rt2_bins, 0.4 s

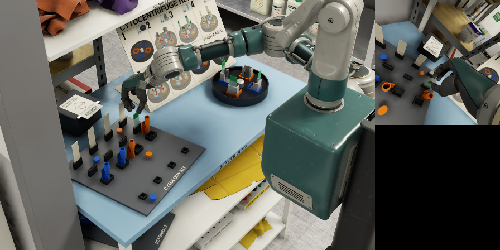R 653 -10 102, 4 3 -100, 98 19 5, 12, tips 15 33 124, 24 60 125, 7 61 126, -10 40 66, -21 39 60. Base. Camera -343 833 1113, 52 -56 -64, -74 -68 0

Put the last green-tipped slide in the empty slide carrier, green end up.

0 128 128 124 128 128 128 228 128 130 128 128 126 128 128 126 128 128 128 128 128 128 128 128 128 128
